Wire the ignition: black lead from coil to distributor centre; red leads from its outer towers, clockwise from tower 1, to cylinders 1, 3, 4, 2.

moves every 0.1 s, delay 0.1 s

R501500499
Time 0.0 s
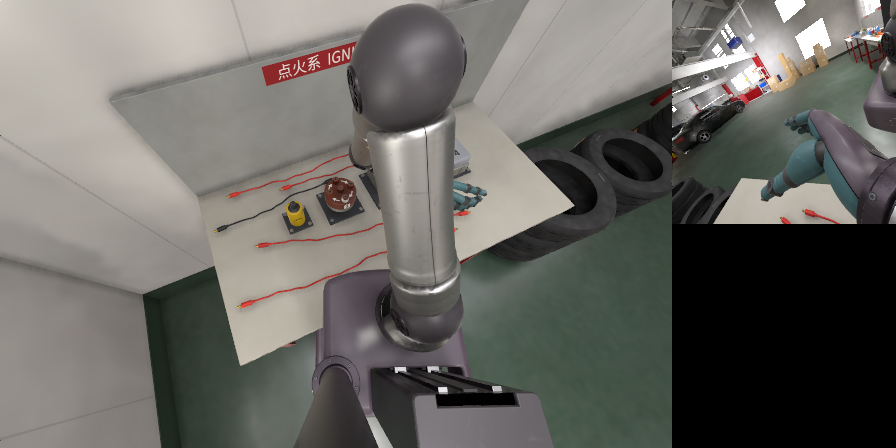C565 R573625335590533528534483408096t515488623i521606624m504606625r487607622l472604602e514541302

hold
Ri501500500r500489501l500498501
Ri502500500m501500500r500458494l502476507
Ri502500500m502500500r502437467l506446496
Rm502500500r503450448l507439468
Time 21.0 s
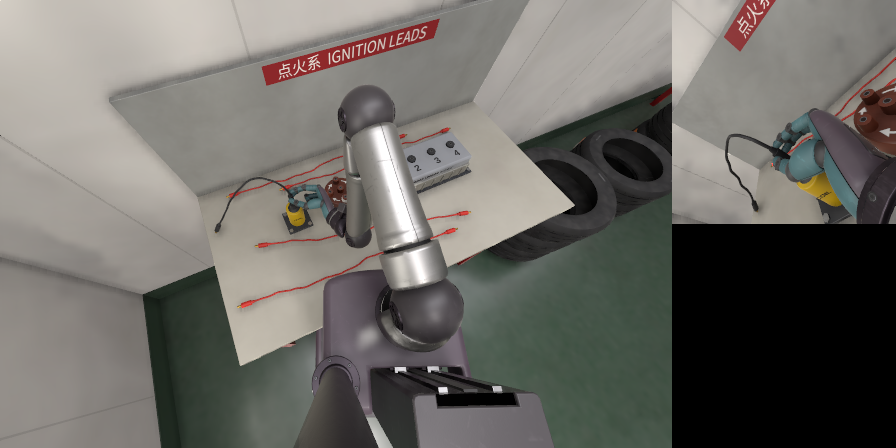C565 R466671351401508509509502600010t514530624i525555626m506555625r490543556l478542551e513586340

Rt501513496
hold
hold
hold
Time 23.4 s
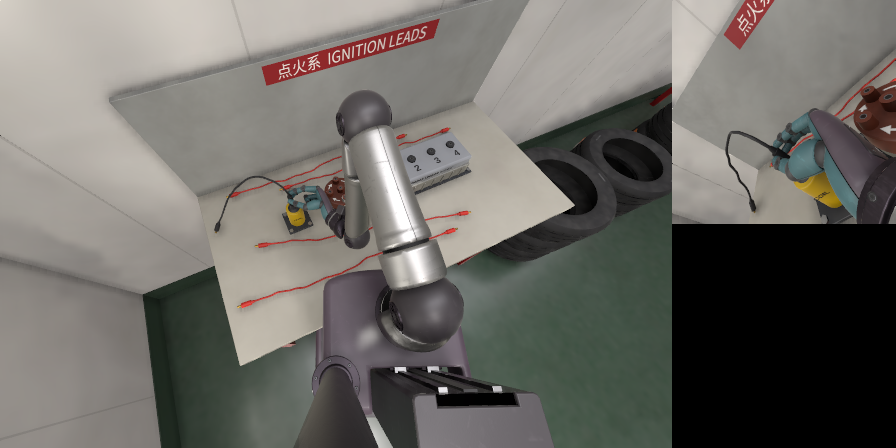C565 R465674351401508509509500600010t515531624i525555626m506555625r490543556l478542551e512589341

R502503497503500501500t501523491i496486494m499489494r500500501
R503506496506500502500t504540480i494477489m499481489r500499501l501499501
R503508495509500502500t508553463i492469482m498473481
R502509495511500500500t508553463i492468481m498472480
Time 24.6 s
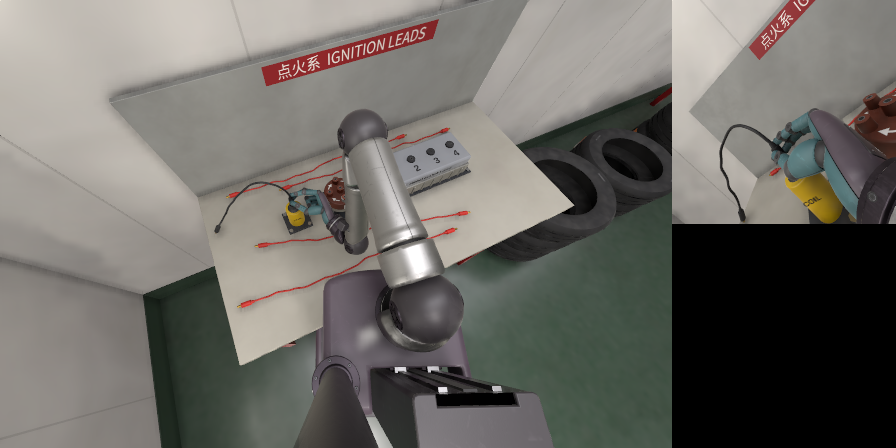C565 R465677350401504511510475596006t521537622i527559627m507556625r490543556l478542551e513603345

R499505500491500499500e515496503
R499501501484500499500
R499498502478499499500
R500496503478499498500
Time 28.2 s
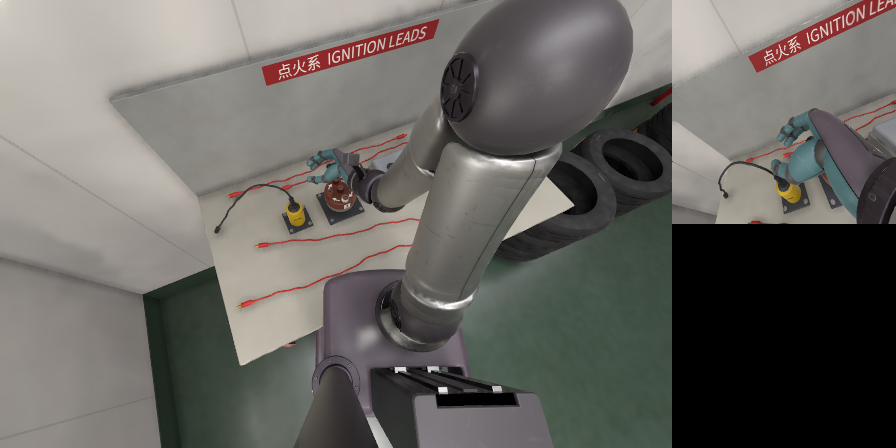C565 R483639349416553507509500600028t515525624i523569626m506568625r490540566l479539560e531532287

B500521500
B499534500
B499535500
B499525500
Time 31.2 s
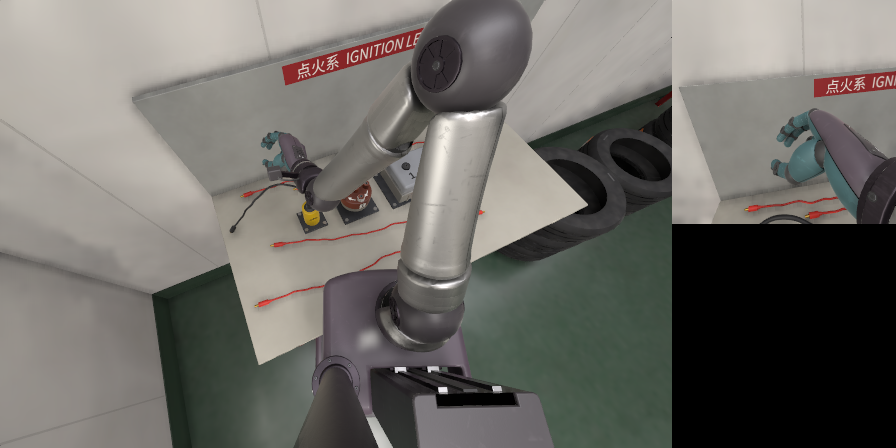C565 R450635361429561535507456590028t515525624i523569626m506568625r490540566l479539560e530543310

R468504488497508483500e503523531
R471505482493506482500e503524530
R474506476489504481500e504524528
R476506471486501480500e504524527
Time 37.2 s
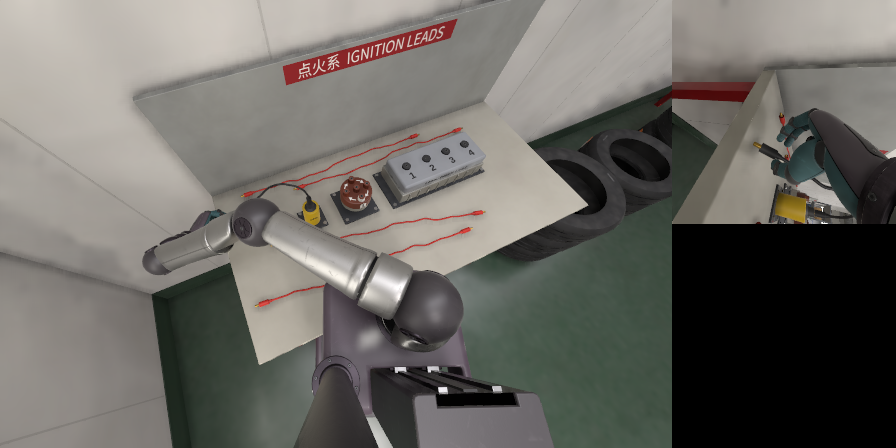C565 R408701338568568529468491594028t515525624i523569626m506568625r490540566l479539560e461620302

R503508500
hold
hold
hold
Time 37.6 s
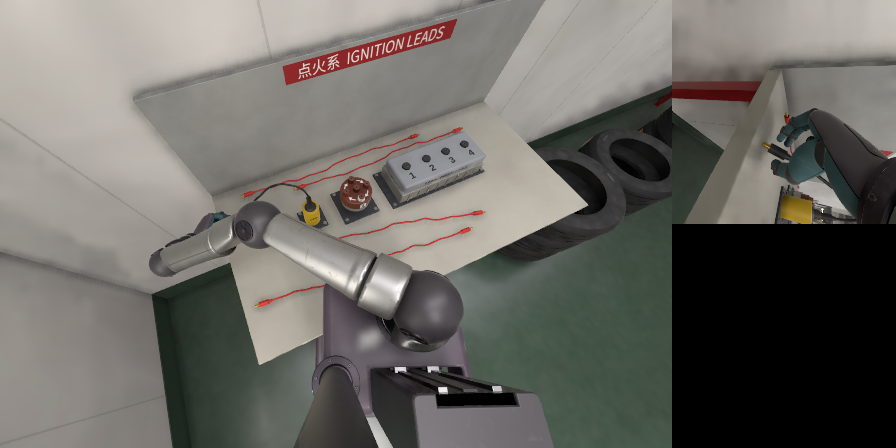C565 R409704338567568530467491594028t515525624i523569626m506568625r490540566l479539560e461622302

hold
R502500499t500505500i500494500m500495500
hold
R502500498i500494500m500495500
Rt500504500i500494500m500495500
Rt500504500i500494500m500495500
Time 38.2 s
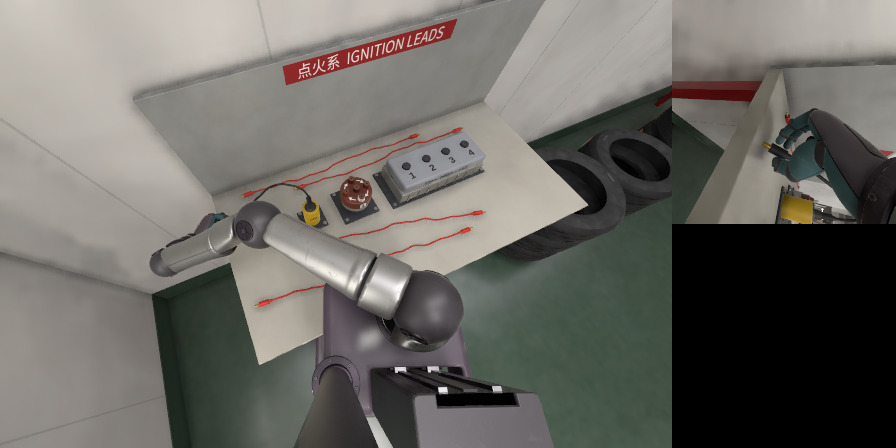C565 R409704338567568530467491594018t515530624i523562626m506563626r490540566l479539560e461622302

R501499499t500504500i500494500m500494500
Rt500499500i500499500m500494500
Rt500504499i500496499m500498499
Rt501512497i499494498m500497498r500500498l500501498
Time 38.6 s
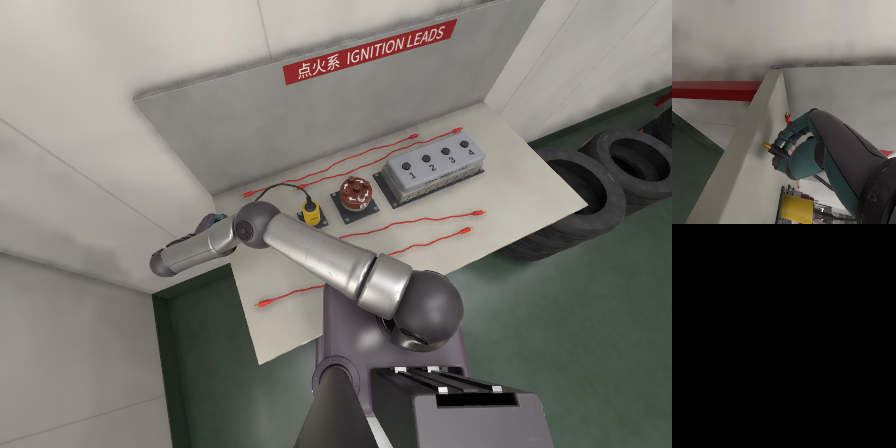C565 R409704338567568530467491594013t515530625i524559626m506557626r490540566l479539560e461622302

Rt501519494i498491496m500495496r500500497l501500497
Rt501519493i498490496m500493496l501501497
Rt502519494i498489496m500492496r500500497l501501497
Rt502518494r500500497
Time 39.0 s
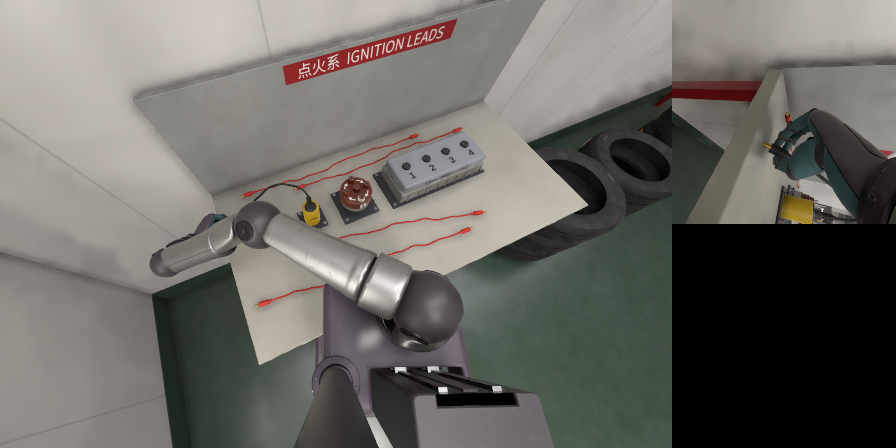C565 R409704338567568530467491594010t515533624i524558626m506558625r490540563l479540557e461622302

Rr500500497l500500498
R501496499r500500497l500500498
R501493499
R501483499r500501497l500501498
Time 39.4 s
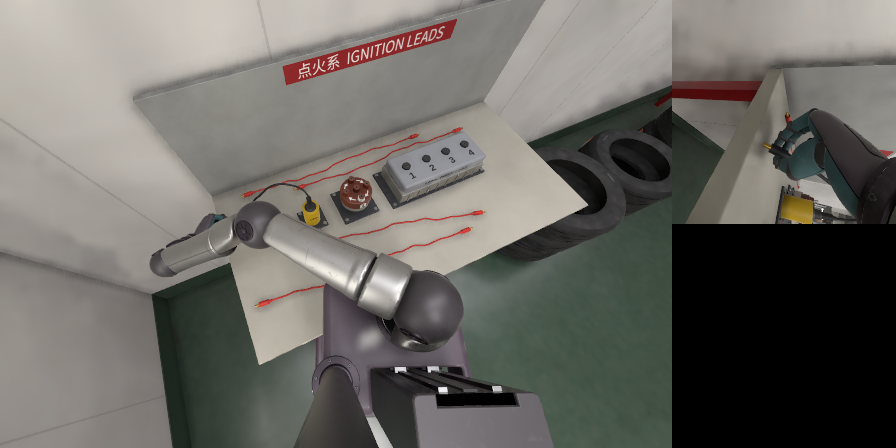C565 R409704338567568530467491594010t515532624i524558626m507558625r490540559l479540554e461621302

R502473499
R501468499
R501469500t503518494r499501499l500501498
R501478500
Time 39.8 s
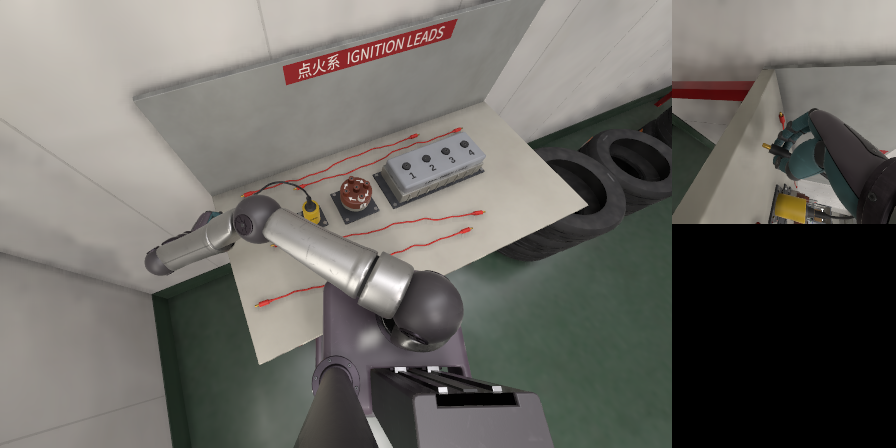C565 R409697338567568530467491594010t515533624i524558626m507558625r491541557l479541552e461615305

hold
Rr500502499
hold
hold
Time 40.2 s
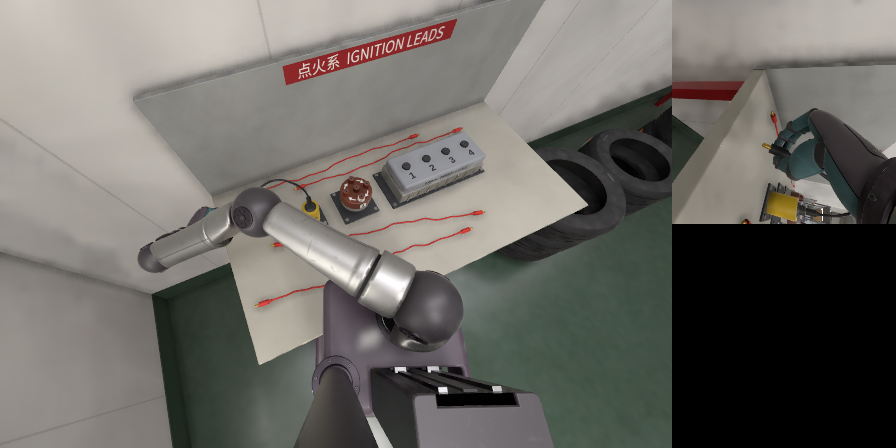C565 R409693338567568530467491594010t515532624i524558626m507558625r490543556l478542551e462613305

R503493499
R506486500
R511472501
R517459503
R525447505
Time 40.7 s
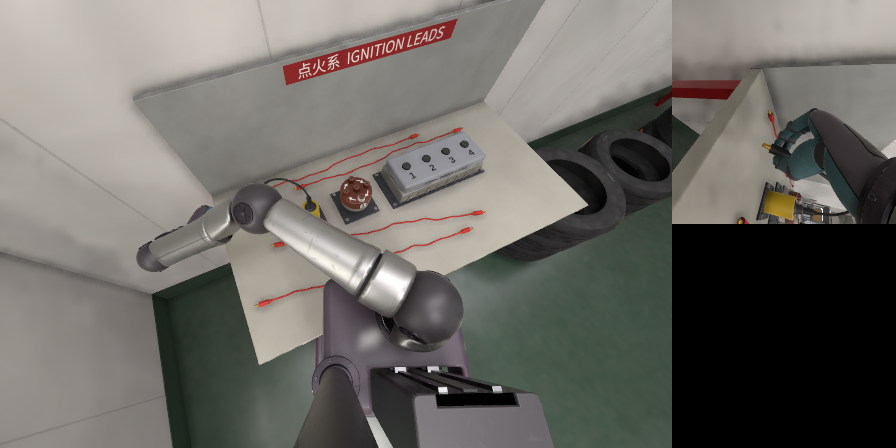C565 R410689338567568530467491594010t515532624i524558626m507558625r490543556l478542551e464607308

R532439506
R539436508
R544436508500499500500
R549439509500497499500e543433513
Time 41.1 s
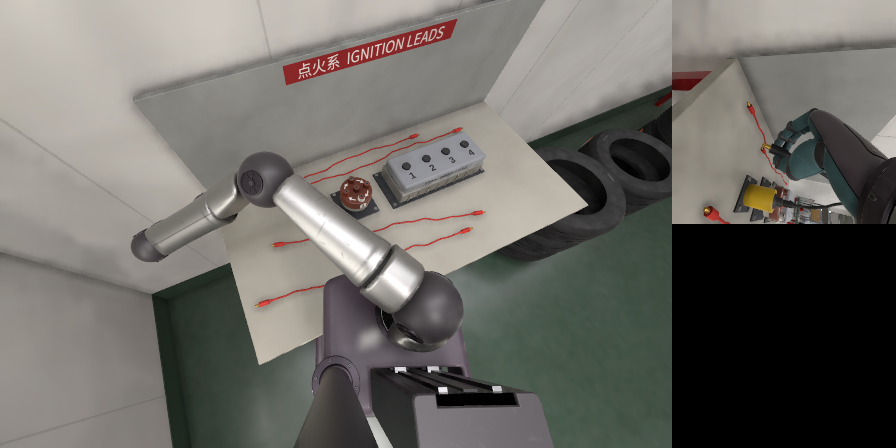C565 R419671340567568530467491594010t515532624i524558626m507558625r490543556l478542551e474590315

R553443509501494498500t504518494
R556448509502489496500
R557454509503484494500
R556460508503480493500
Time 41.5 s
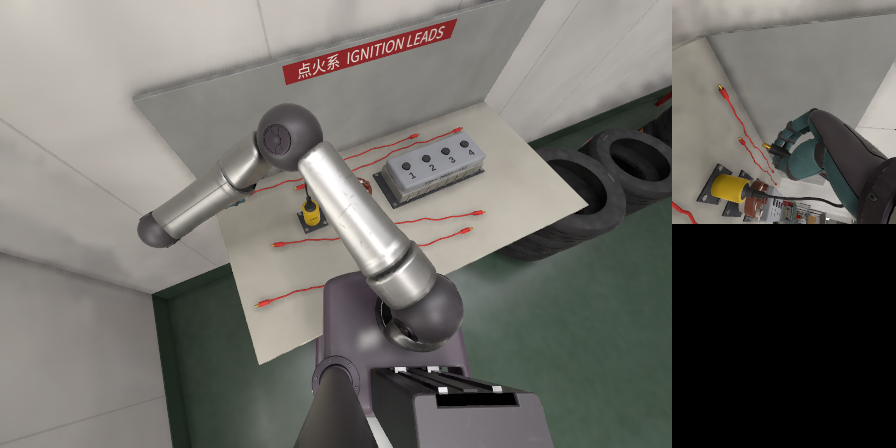C565 R434654344565567536460491591010t516532624i524558626m507557625r490543556l478542551e489570318

R555466508504477493500
R554471507504476493500
R553475506505475493500
R554478507505475494500
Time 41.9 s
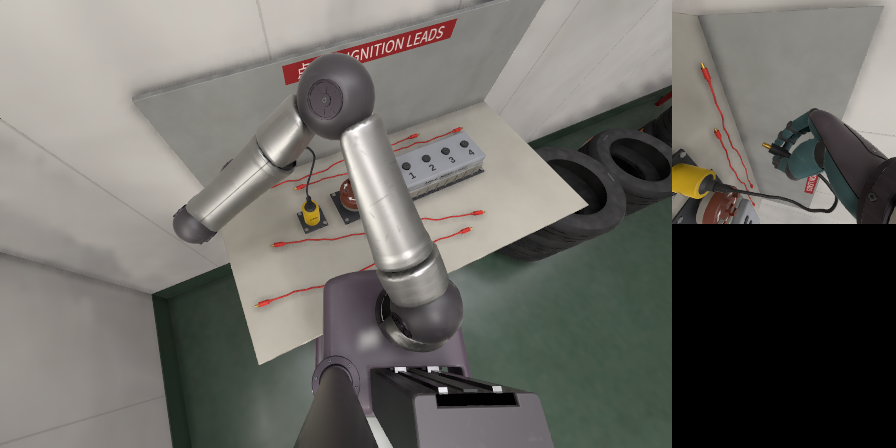C565 R450643347559560553439491579010t516532624i524558626m507557625r490543556l478542551e506554316

R554480507506475494500e561459475
R556483508506475495500e561461469
R557486508507475495500e560464463
R558489508507474495500e557468458
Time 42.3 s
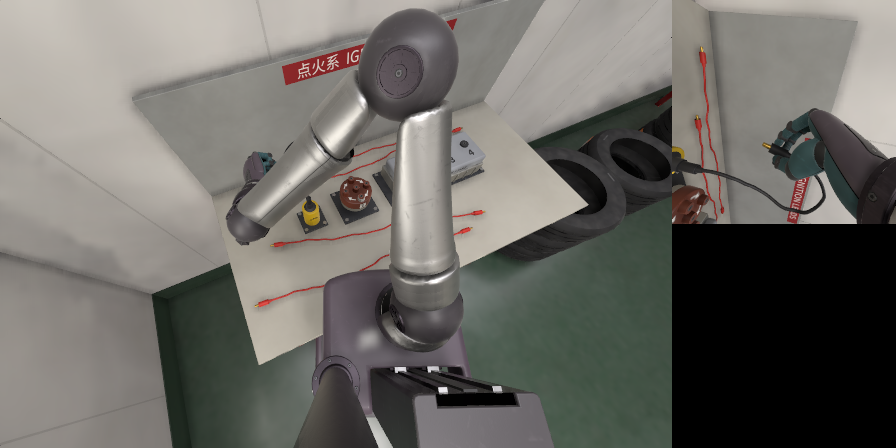C565 R465637351546553571420490559010t516532624i524558626m507557625r490543556l478542551e524541307

R558492508507474495500
R558496508507475496500
R557500509507475496500
R555505509507476497500
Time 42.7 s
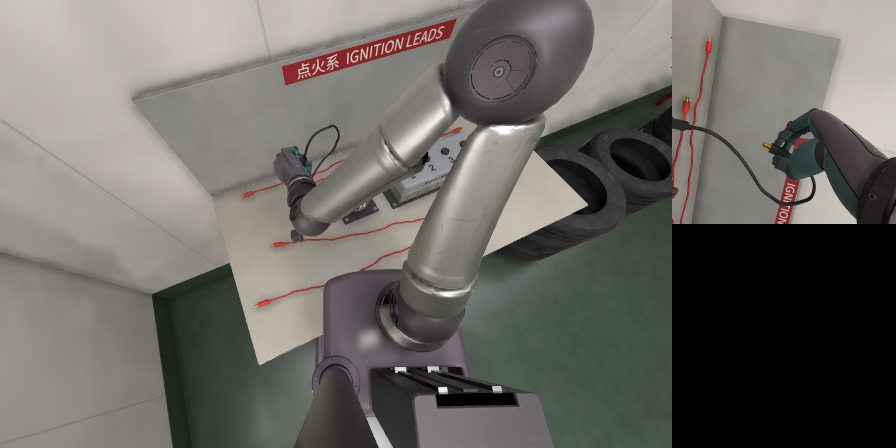C565 R481634355527545585407490535010t516532624i524558626m507557625r490543556l478542551e540534295

R553508509507476498500
R550512509507477499500
R548516509507476499500e563520515
R547521509507476500500
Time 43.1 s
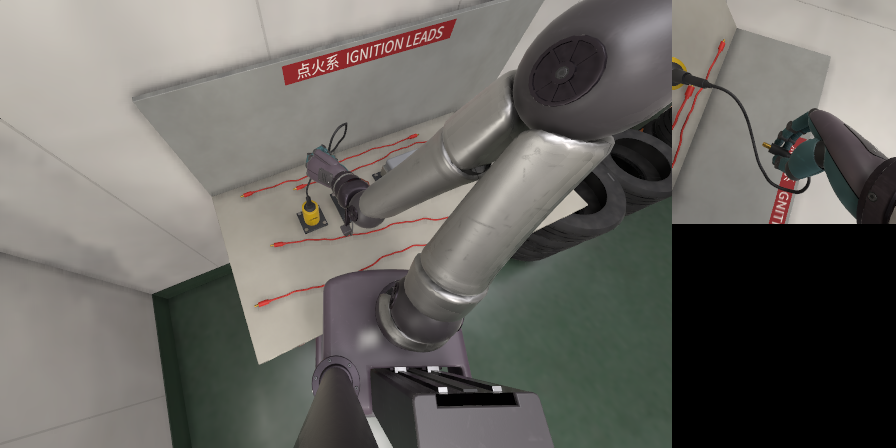C565 R496637359507539592401491511010t516532624i524558626m507557625r490543556l478542551e554536295

R546526511508475500500
R544533511508474501500
R539539511509474501500
R533546510509473501500
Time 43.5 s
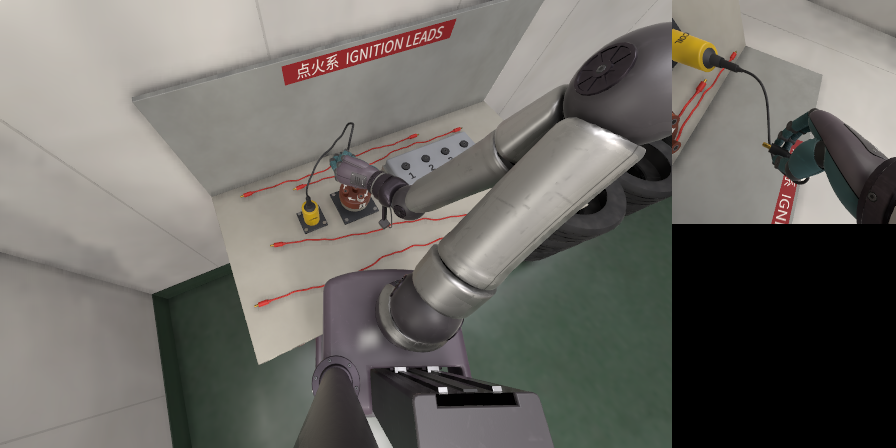C565 R508644363483531593402490486010t516532624i524558626m507557625r490543556l478542551e575548303

R526550509508473502500
R519552507508474502500
R513550506507476502500
R508543504506480502500
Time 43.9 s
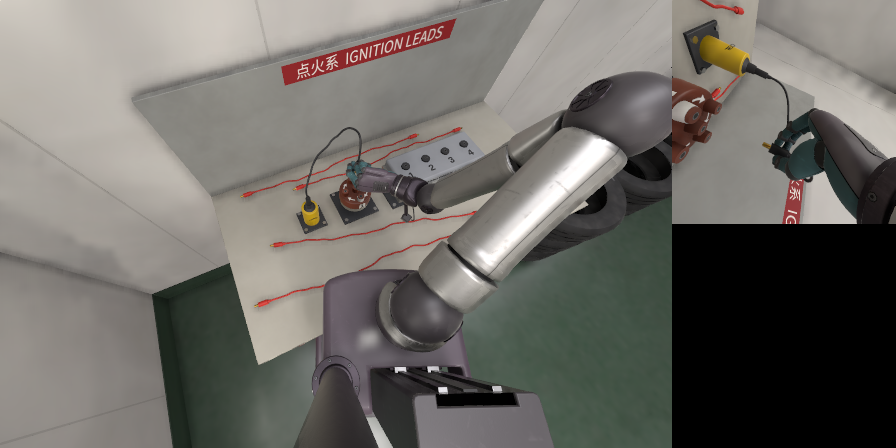C565 R515658366458522588409490459010t516532624i524558626m507557625r490543556l478542551e587566313

R504533503504484502500
R502522501502489501500
R501512500
hold
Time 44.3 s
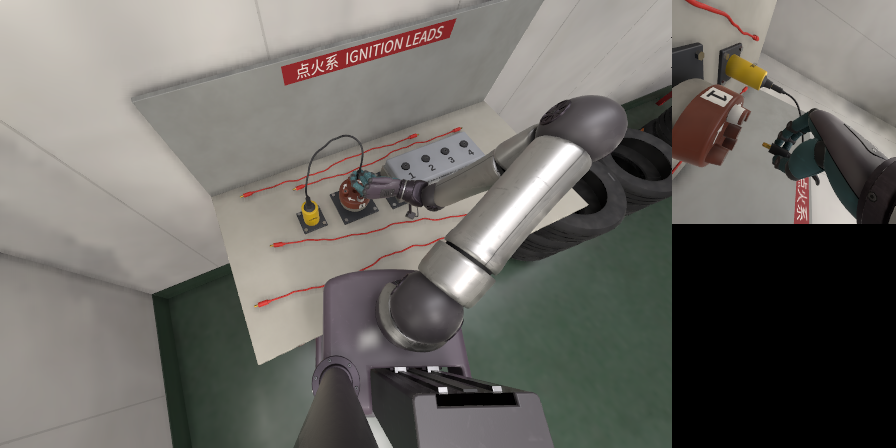C565 R516668367443517581418491444010t516532624i524558626m507557625r490543556l478542551e589576319

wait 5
R499500499
hold
hold
R499504499501501500500
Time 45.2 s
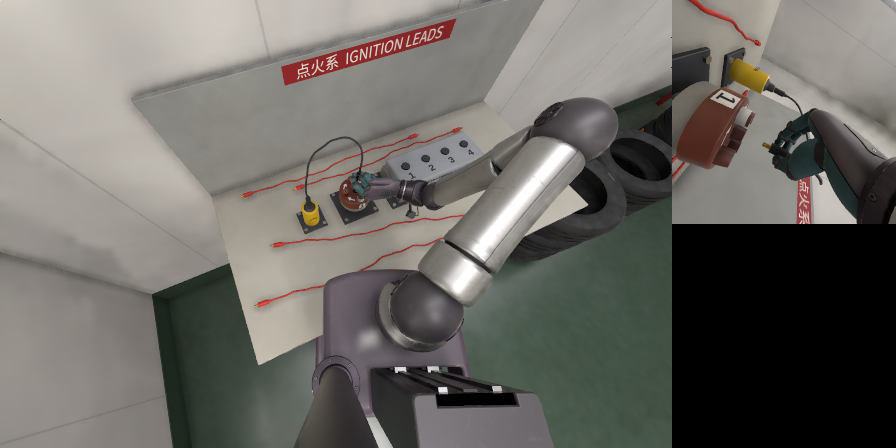C565 R516669367442518580418491443010t516532624i524558626m507557625r490543556l478542551e588576320

R499509499
R499516499502501499500
R499519499
R499518499502500499500
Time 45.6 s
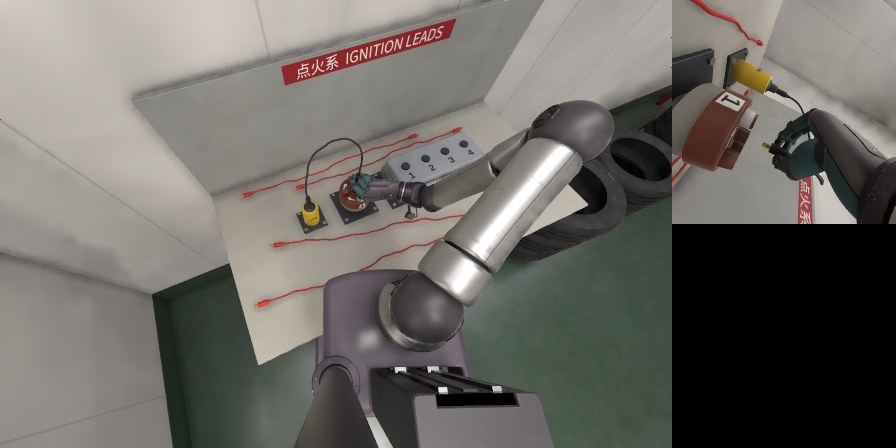C565 R516672367443517580418492443010t516532624i524558626m507557625r490543556l478542551e589580322

R499515499
R500511499
R500508499
R500506499
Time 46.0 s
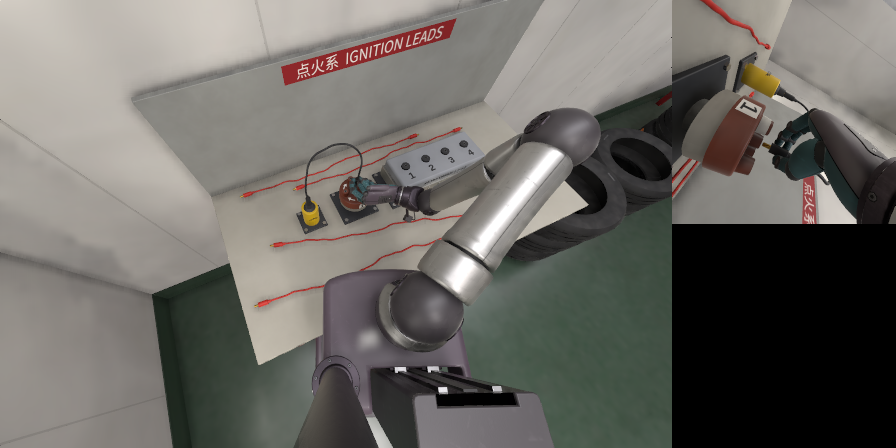C565 R516677367443516581418493443010t516532624i524558626m507557625r490543556l478542551e590584323

R499505499
hold
hold
Rt505519494i499491497m499493497
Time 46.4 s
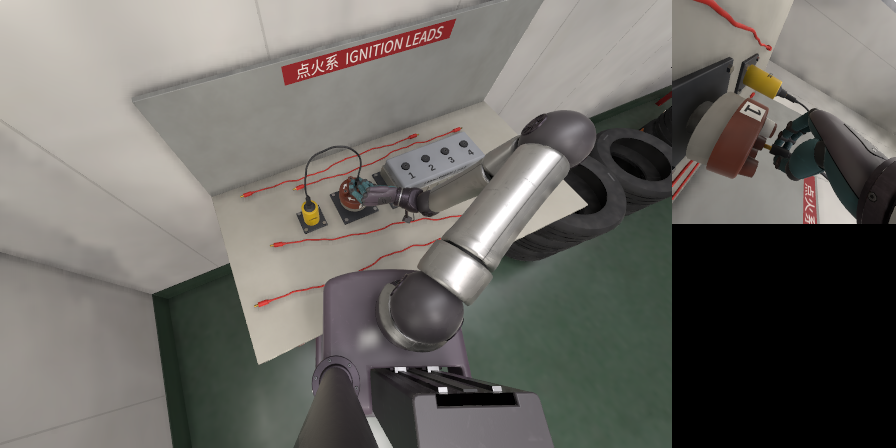C565 R515677367443515580418493443010t514533624i524557626m507558625r490543556l478542551e590585324

hold
hold
R501504500499500500500t507523492i498489496m499491496
R501505500t507524491i497488496m499490496
R501506500498500501500
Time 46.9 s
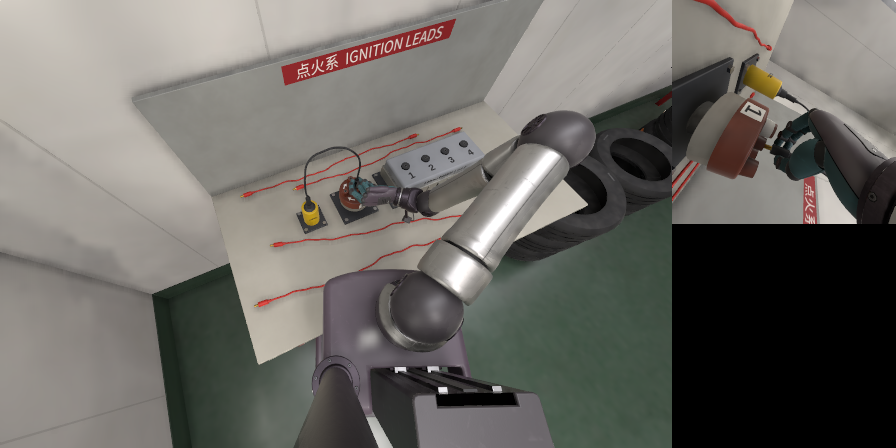C565 R515678367443515580418493443010t513533624i525557626m506558625r490543556l478542551e590585324

R501507500498500501500t508524491
hold
hold
hold
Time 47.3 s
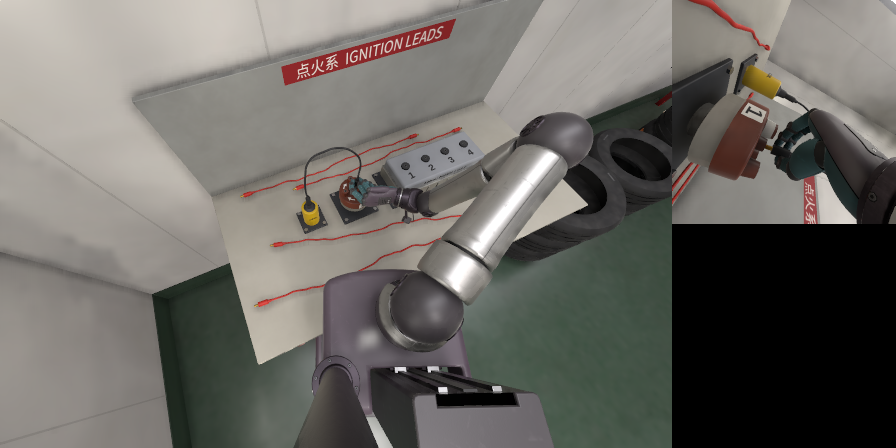C565 R515678367442515580418491443009t512533624i523558626m505558625r490543556l478542551e590586324

hold
Rt511524491i498487495
R500504501
R500502501
R500499501500501498500
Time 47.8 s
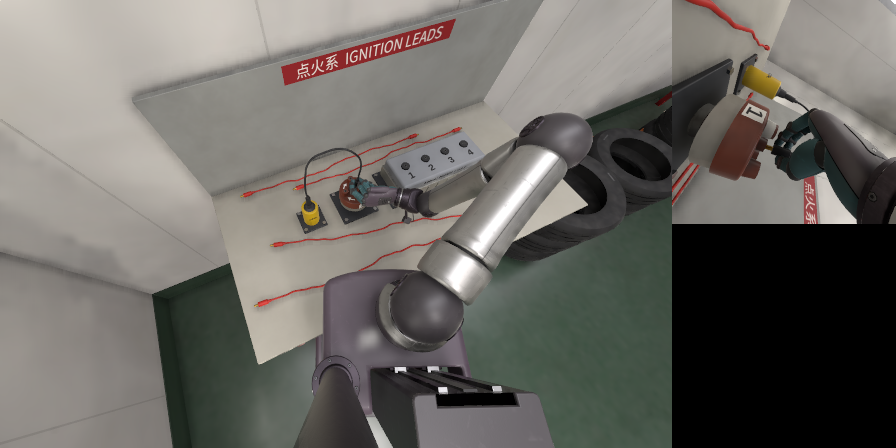C565 R515678367442515580419490443009t512534624i524558626m505558626r490543556l478542551e590586324

R500496500
R500493500501501497500
R500492500e501491495
R499492500
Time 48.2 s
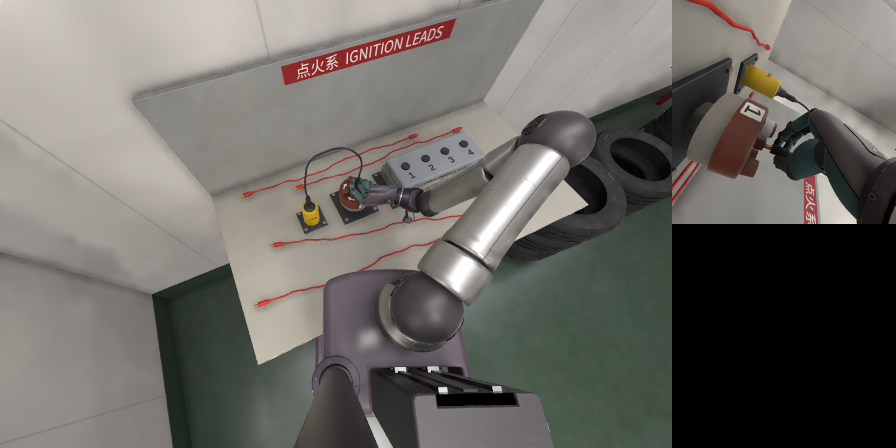C565 R516677367443516581418492444009t516533624i525558626m505557625r490543556l478542551e590584323

hold
Rt506524491i497485494m500492497
hold
R500499499
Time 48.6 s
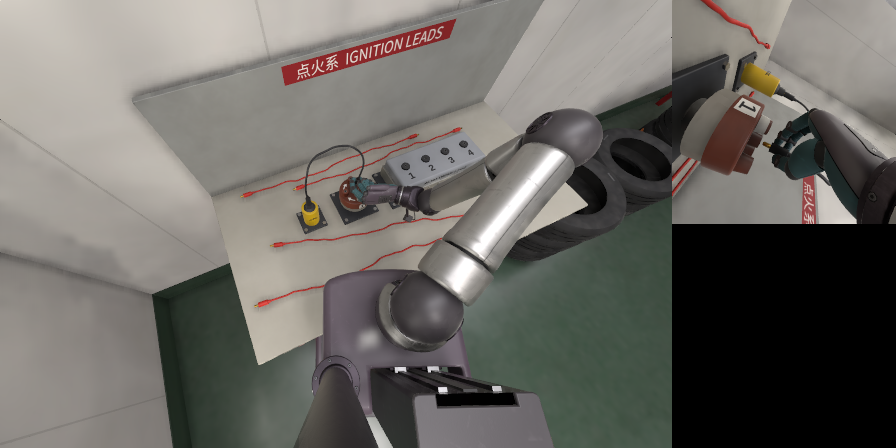C565 R516676367443516581418493444009t517533624i525558626m506556626r490543556l478542551e590583322

hold
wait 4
R500500498501500499500
R501501497
R501502497501500498500
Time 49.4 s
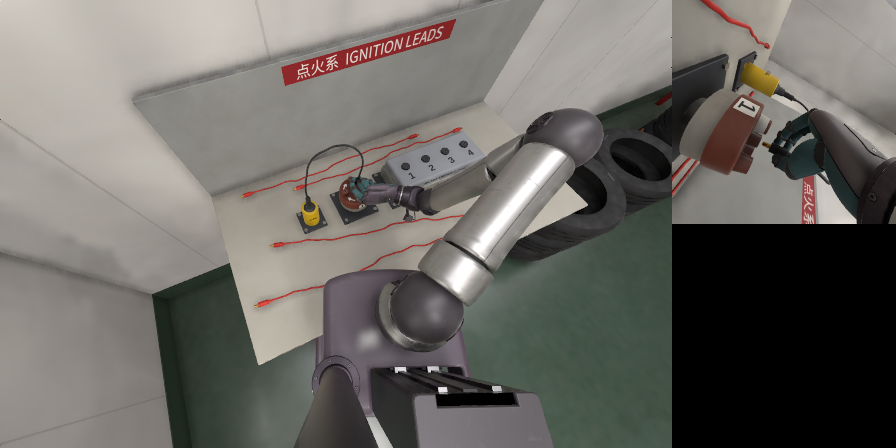C565 R516676367443516581418494444009t517533624i526558626m506556626r490543556l478542551e590583322

R501504497501500498500
R501505498t504523491i495485494m500492496
R500506499
R500506499
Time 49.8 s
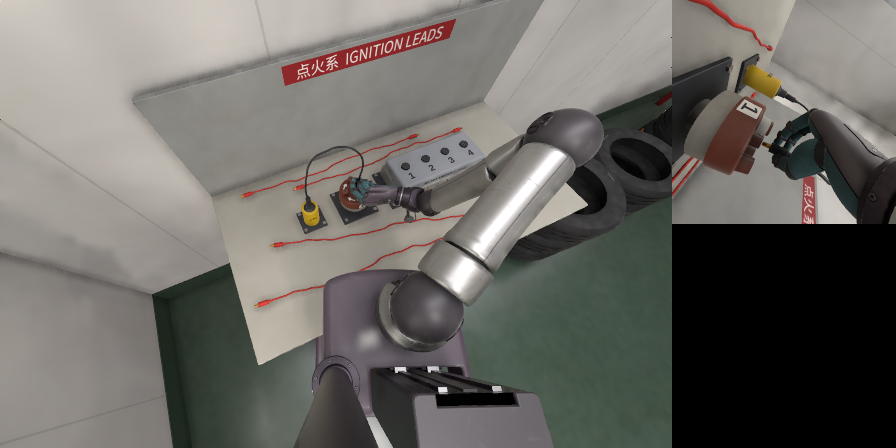C565 R516677366444516581418496443009t517533624i524559626m506556626r490543556l478542551e591583322

hold
R500503499
hold
hold
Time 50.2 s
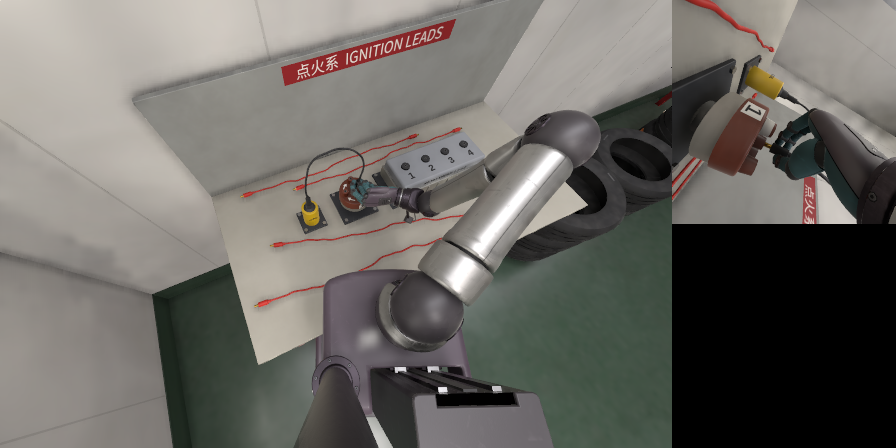C565 R516678367443516581418496443009t516533624i523559626m506556626r490543556l478542551e591584323

hold
R500504499499500500500
R500505499499500501500
R500506500499500502500
R500507500498500502500
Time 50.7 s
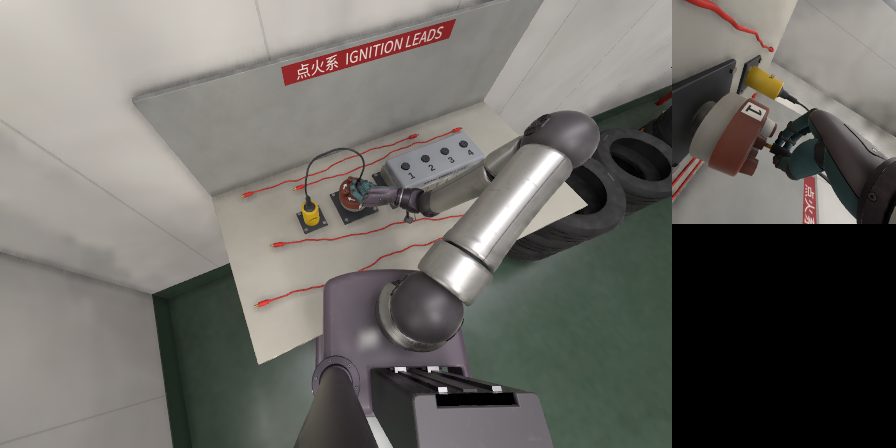C565 R516678367443516581418495443009t515533624i523559626m506556626r490543556l478542551e591585323

hold
hold
hold
hold
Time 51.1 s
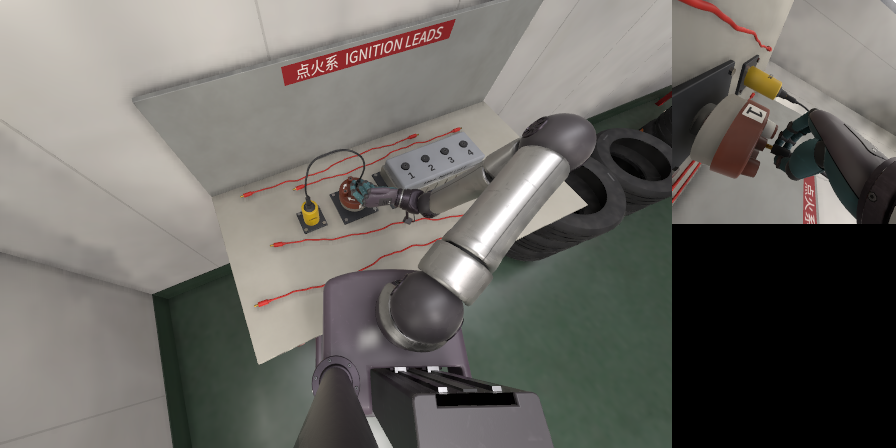C565 R516678367443515581418492443009t513533624i523558626m506557626r490543556l478542551e591586324

R500503501
R500500501500500498500
R500497500
R499493500501500497500t509523491
R499492500
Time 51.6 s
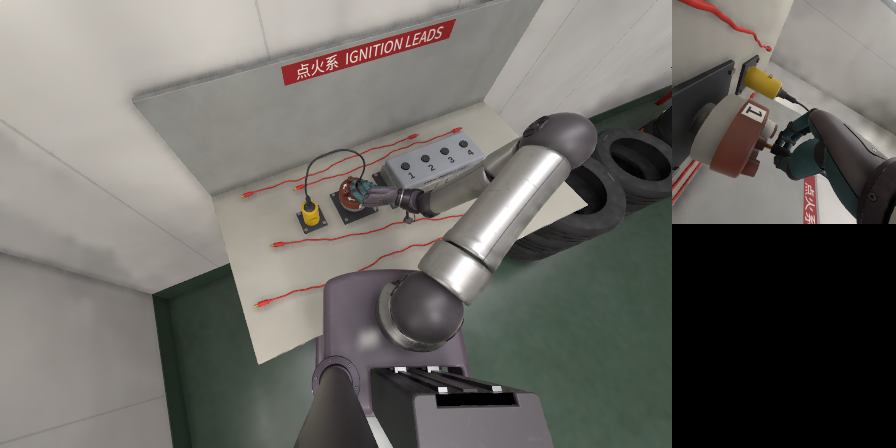C565 R516678367443516580418493443009t515533624i523559626m506556626r490543556l478542551e591585323

R499491500502500498500
R500493499
hold
hold
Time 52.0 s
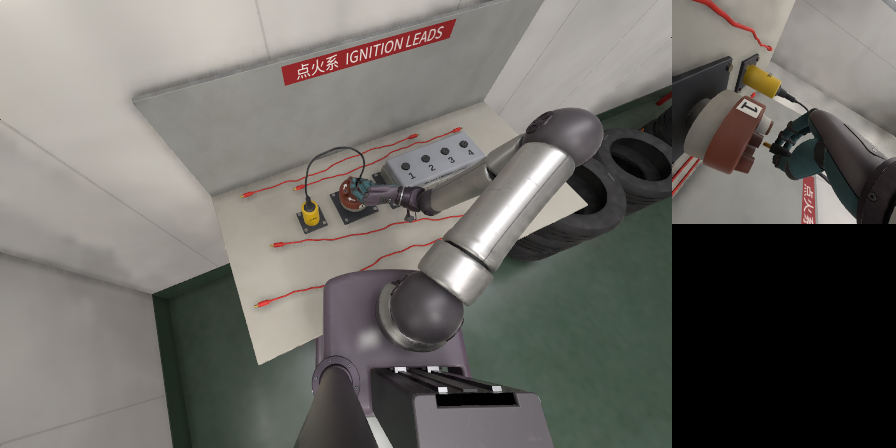C565 R516676367443516581418496443009t516533624i523559626m506556626r490543556l478542551e590582322

R500499499t505523492
hold
hold
R498500499
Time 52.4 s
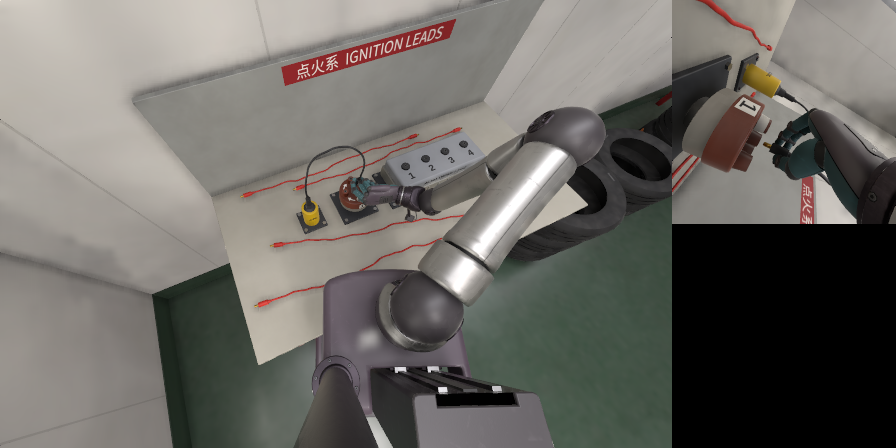C565 R516675367443516581418496443009t516533624i523559626m506556626r490543556l478542551e590582322

R497501500500500499500
R496502501501500498500
R496504502
R497505501
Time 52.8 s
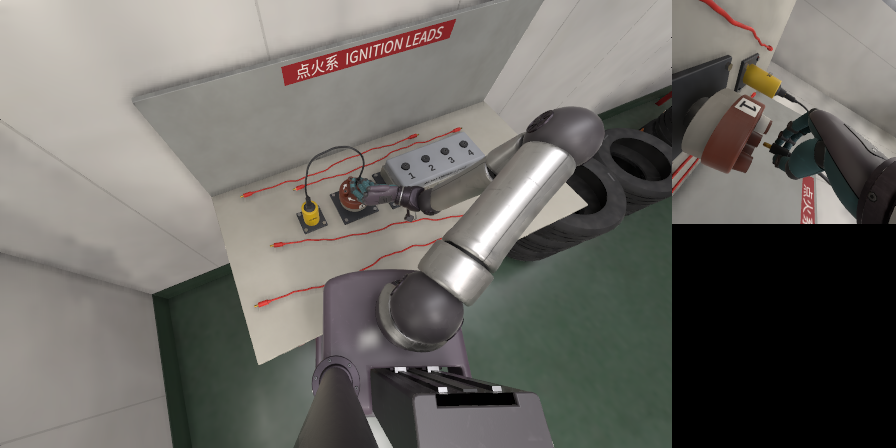C565 R516676367443516581418497443009t516533624i523559626m506556626r490543556l478542551e590582322

R498507501
R499507500
R499506499
hold
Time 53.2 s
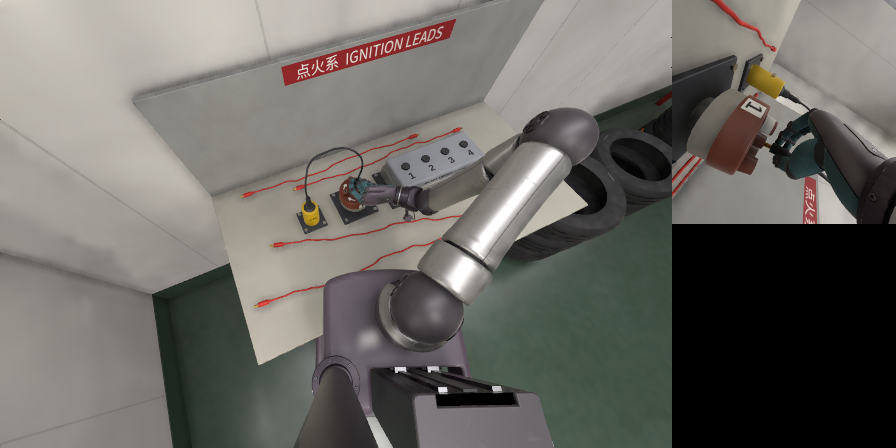C565 R515678367443516581418498443009t515533624i523559626m506556626r490543556l478542551e590584323

hold
hold
R500503500
hold
